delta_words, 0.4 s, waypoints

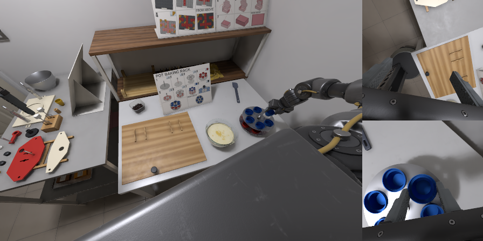R 586 621 517, 12 94 33, 95 0 -32, 51. L -449 266 166, 0 100 0, 31 0 95, 110. Base. Head -26 54. Camera 1508, 0 81 58, 100 0 0

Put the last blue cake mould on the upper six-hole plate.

R down 31 away 2 close 11 L right 0 B500500500
